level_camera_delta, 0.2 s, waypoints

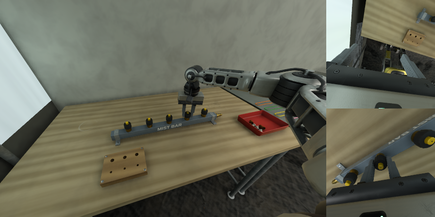R 127 344 448, 0 100 0, -100 0 6, 30. L -398 42 128, 0 100 0, 94 0 35, 110. Base. Head -20 34. Camera 415, 0 57 82, 100 0 0

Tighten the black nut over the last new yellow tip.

R500499500500576500490 L500500500 B500500500 E503500
